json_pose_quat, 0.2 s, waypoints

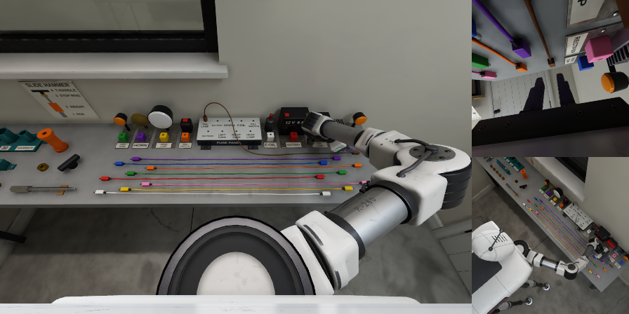R 710 -447 856, 0 -83 -56, 100 0 0, 24. Base. Head 0 55. Camera 242 0 1450, 57 0 -82, 0 -100 0
{"arm": {"position": [0.710, -0.447, 0.856], "rotation": [0.331, 0.625, 0.625, -0.329], "gripper": 0.024}, "base": [0.000, 0.000, 0.000], "head": [0.000, 0.959]}

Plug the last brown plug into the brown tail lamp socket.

{"arm": {"position": [0.711, -0.453, 0.853], "rotation": [0.331, 0.625, 0.626, -0.329]}, "head": [-0.002, 0.959]}
